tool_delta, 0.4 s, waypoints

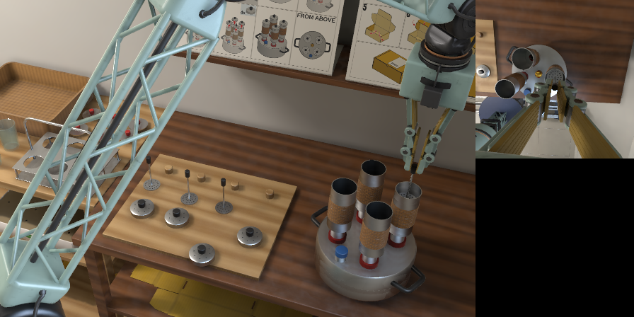R 364 802 947, -2 100 0, 91 2 -42, 11. Camera 1145, 0 64 76, 100 0 0

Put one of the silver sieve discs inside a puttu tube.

R501501563499501501489
